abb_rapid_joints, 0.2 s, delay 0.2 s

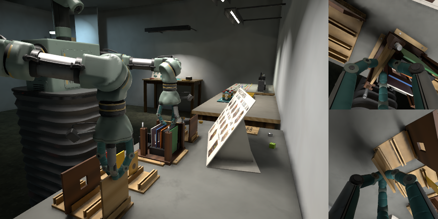R joints 94 47 -103 88 -116 96 72, 545 -307 122, 1 0 -100, -50 86 0, 1, tips 0 -8 145, 10 6 146, -5 1 145. L joints 86 33 -90 105 -131 110 6, 481 148 123, 0 4 -100, 87 -50 -2, 26, tips 0 21 147, 18 -11 146, -18 -10 146. Torso joints 419. Base. Camera 855 -673 387, -43 88 -22, 90 44 1
T_ROB_R: MoveAbsJ [94.2,46.9,-103.0,88.4,-116.0,95.5,71.7], vmax, fine, tool0;
T_ROB_R: g_MoveTo 1.0;
T_ROB_R: Set_thumb [0.0,-8.0,144.8];
T_ROB_R: Set_index [10.5,6.0,146.0];
T_ROB_R: Set_middle [-5.3,1.1,144.8];
T_ROB_L: MoveAbsJ [86.1,33.4,-90.4,105.4,-130.6,110.4,6.3], vmax, fine, tool0;
T_ROB_L: g_MoveTo 25.7;
T_ROB_L: Set_thumb [0.0,20.7,146.7];
T_ROB_L: Set_index [18.2,-10.7,146.5];
T_ROB_L: Set_middle [-18.0,-10.4,146.3];
Set_torso [419.2];
Set_base [0.0,0.0,0.0];

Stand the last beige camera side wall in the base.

T_ROB_R: MoveAbsJ [97.8,45.9,-103.0,89.1,-115.2,99.0,70.0], vmax, fine, tool0;
T_ROB_R: g_MoveTo 15.3;
T_ROB_R: Set_thumb [0.0,8.5,134.6];
T_ROB_R: Set_index [-15.2,-9.1,127.2];
T_ROB_R: Set_middle [16.9,-10.0,126.8];
T_ROB_L: MoveAbsJ [89.2,34.3,-89.0,105.5,-129.0,113.4,8.4], vmax, fine, tool0;
T_ROB_L: g_MoveTo 28.4;
T_ROB_L: Set_thumb [0.0,22.9,146.8];
T_ROB_L: Set_index [18.4,-11.1,146.7];
T_ROB_L: Set_middle [-18.0,-10.8,146.2];
Set_base [-0.1,0.0,0.0];
